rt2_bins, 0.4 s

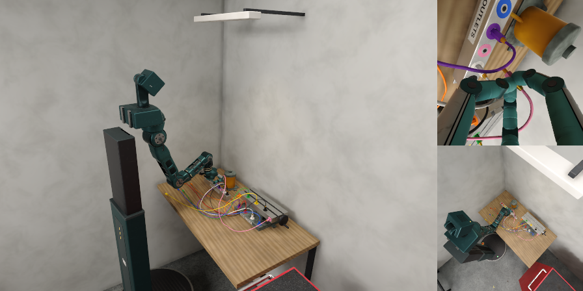R 569 3 971, 71 -9 -69, 69 -10 72, 0, tips 0 1 145, 9 5 151, -9 5 151. Base. Camera -559 -1320 1940, 59 71 -37, 77 -64 2

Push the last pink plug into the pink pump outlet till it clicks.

0 128 127 98 128 134 128 198 128 128 128 128 128 128 128 128 128 128 128 128
